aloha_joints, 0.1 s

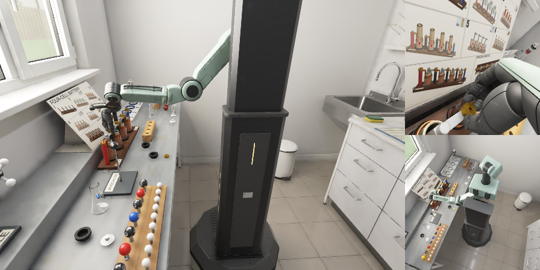R joints -100 36 60 -37 -82 70, 80 690 163, 5 3 -100, 86 51 5, 16, tips 16 39 148, 32 76 150, 8 74 150, -13 50 68. Torso joints 774. Base. Camera -968 272 627, 90 -6 -44, -6 -100 1
[-1.745, 0.631, 1.056, -0.654, -1.433, 1.219, 0.14, 0.016, 0.039, 0.148, 0.032, 0.076, 0.150, 0.008, 0.074, 0.150, -0.013, 0.050, 0.068, 0.774, 0.000, 0.000, 0.000]

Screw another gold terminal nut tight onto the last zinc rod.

[-1.749, 0.650, 1.025, -0.663, -1.451, 1.261, 0.01, 0.028, 0.068, 0.137, 0.028, 0.060, 0.145, 0.007, 0.061, 0.143, -0.014, 0.051, 0.067, 0.774, 0.000, 0.000, 0.000]
